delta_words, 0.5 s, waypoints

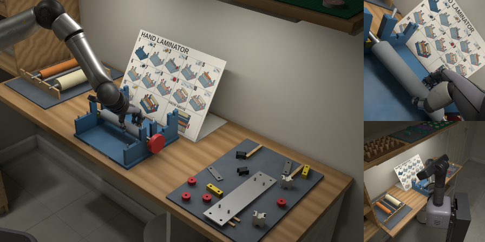R -158 850 1288, -3 100 2, 65 0 76, 30, tips 14 18 105, 18 60 105, 3 61 105, -11 61 102. Base. Camera 1779, 1 54 84, 100 -2 0

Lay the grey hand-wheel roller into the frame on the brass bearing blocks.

R left 1 open 11t500492500i500507500m500507500r500507500 B500500500
